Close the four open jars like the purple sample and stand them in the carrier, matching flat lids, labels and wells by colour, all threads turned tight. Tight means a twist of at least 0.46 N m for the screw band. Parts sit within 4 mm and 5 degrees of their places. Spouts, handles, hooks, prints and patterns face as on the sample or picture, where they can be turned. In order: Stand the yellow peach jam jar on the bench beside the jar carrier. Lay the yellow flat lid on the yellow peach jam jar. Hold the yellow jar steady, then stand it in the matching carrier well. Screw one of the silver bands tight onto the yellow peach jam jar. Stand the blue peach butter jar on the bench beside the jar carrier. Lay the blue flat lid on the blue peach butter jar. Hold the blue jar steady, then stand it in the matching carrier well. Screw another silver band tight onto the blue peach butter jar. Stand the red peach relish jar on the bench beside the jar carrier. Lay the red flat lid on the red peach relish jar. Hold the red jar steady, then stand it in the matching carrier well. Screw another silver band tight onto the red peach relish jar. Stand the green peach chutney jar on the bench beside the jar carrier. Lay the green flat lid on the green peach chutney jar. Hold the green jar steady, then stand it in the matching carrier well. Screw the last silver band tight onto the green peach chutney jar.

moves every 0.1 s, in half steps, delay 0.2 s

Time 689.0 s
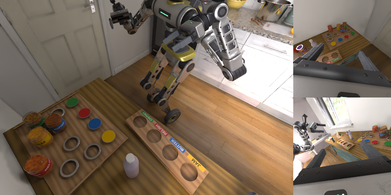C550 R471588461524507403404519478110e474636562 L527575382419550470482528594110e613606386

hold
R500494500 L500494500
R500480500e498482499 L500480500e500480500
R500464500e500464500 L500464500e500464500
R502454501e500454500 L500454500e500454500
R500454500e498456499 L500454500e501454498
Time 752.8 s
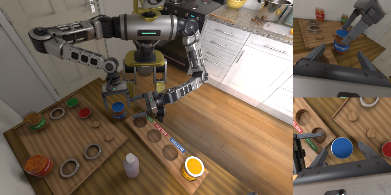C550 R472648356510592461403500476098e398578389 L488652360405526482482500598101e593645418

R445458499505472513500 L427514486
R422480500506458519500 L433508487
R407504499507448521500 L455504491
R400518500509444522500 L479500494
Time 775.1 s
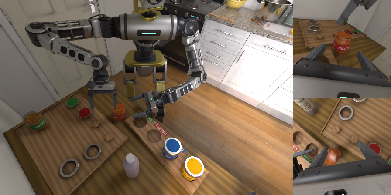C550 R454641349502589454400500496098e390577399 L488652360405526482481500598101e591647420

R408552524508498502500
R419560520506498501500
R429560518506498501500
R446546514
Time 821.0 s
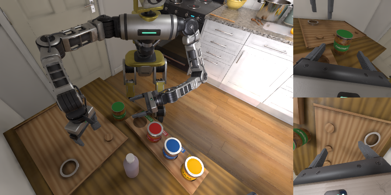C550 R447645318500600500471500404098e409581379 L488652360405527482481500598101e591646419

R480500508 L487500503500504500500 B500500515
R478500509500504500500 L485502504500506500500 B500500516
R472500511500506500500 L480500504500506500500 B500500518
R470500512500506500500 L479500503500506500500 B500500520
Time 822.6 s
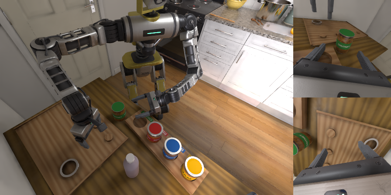C550 R452645316500600500475500403098e408580373 L491652359406526478478500597101e586646428

R459500515502508501500 L471500506500508500500 B500500518
R464500514500508500500 L474500503500508500500 B500500516
R466500514500506500500 L477498502500506500500 B500500514
R469500514500506500500 L479500503500506500500 B500500512
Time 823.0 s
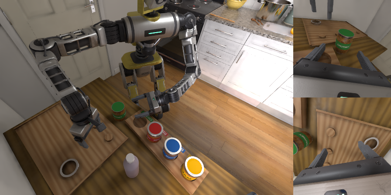C550 R451645316500600500474500403098e407581373 L491653359406526479478500598101e583646430

R472500511500506500500 L482500505500506500500 B500500510
R476500508500506500500 L485500504500504500500 B500500507
R480500508 L486500502500504500500 B500500505
R485500508500502500500 L488500501
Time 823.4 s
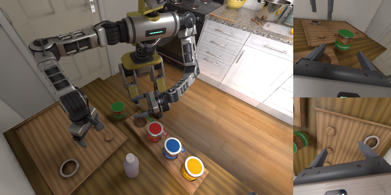C550 R449645317500600500473500404098e405582374 L490652359406526480480500598101e581645430

R488500505500502500500 L490500502500502500500
R490500502 L495500502500502500500
R495500502500502500500 L497500501
R497500501
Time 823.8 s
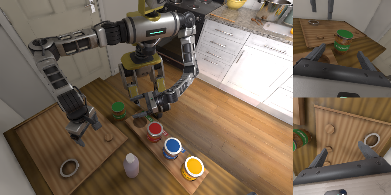C550 R447645318500600500472500404098e404582375 L488652359405526481481500598101e580645429

R499500502 L498500499
hold
L500500500
hold
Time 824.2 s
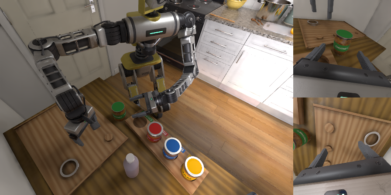C550 R446644318500600500471500404098e403582376 L487652360405526482482500598101e580645429

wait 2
R496504494500492500500 L486506497
R491508487500480500500 L468510493
R486514475500464500500 L443514490
R479518465500452500500 L428516487
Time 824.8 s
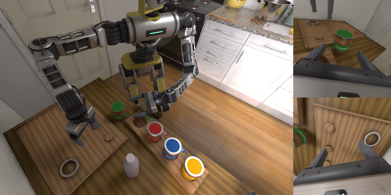C550 R446645318500600500473500404098e403582376 L487653359405526482481500598101e579645429

R476520459500444500500 L436510486
R476522459500442500500 L456504490
R477522457498440499500 L478500496
R477524457500440500500 L489500499500500500460
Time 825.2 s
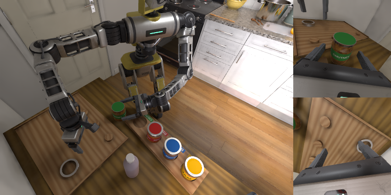C550 R442648311500600500505500400098e406583373 L473655357405526482482500598101e568644425

R477522457499440502500
R477522457497440501500
R474522458498440499500
R474522458500440500500
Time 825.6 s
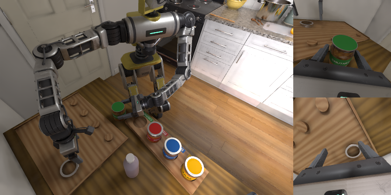C550 R436653302500600500547500412098e411585368 L470656356405526482482500598069e566643424

R476522459499440502500
R478522463499444502500
R483516471500458500500
R489510481500472500500
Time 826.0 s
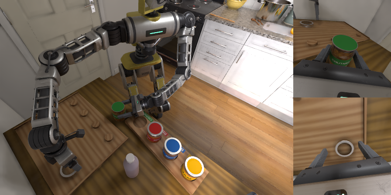C550 R431658293500600500580500441098e418587362 L470656356405526482482500598069e566643424

R495504491
hold
hold
hold
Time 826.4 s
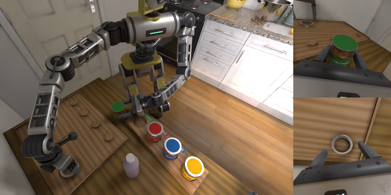C550 R428661289500600500592500460098e423590359 L470656356405526482482500598069e566643424

hold
R498512499
R498522499
R500528500500498500500
R500526500
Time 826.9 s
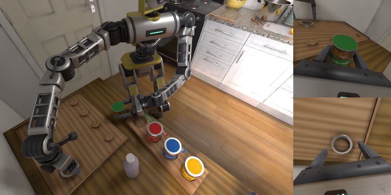C550 R428662289500600500592500460098e424590359 L470656356405526482482500598069e566643424

R500520500
R500510500
hold
R500500500
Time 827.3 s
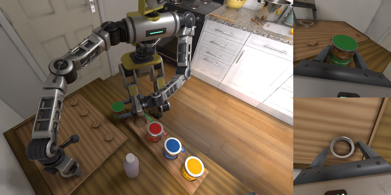C550 R428667289500600500592500461098e425593358 L470656356405526482482500598069e566643424

R500500500500500500469
hold
hold
hold
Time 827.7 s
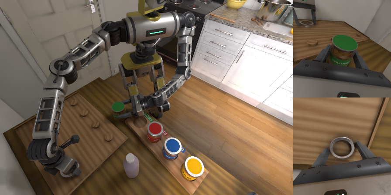C550 R428667289500600500592500461073e425593358 L470656356405526482482500598069e566643424

hold
R500500500500500500493
R500500500500500500504
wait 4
R500488500
R501470503e488476505
R504442506500498500500
R510424516500490500500
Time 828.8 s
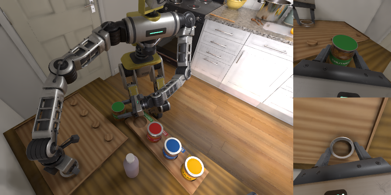C550 R428666289500600500592500461073e425593358 L470656356405526482482500598069e566643424

R524428541500476500500
R540444564500462500500
R550460580500454500500
R554472585502450501500
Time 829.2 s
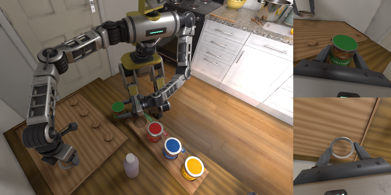C550 R432651295500600499596500472073e417585363 L470656356405526482482500598069e566643424

R555480587503446499500
R557482588503446499500
R556484590503446499500
R556486590500446500500
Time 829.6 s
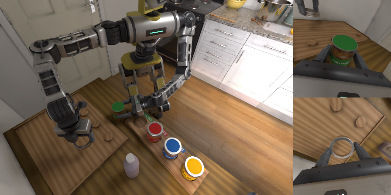C550 R443645313500600499600500510073e406583373 L470656356405526482482500598069e566643424

R556490590501446498500
R558492591503446499500
R558496591502446501500
R557498588502446501500
